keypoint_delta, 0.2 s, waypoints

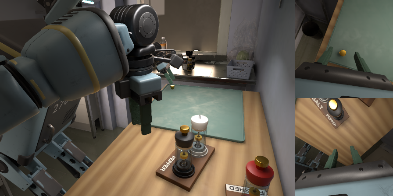R -27 232 380, 0 100 0, 48 0 -88, 39. L 127 387 1121, 48 87 -13, -27 0 -96, 68. Base. Camera 1272, -2 41 91, 100 5 0

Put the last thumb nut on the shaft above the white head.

R500500500 L500507499506500523494500479 B500500500
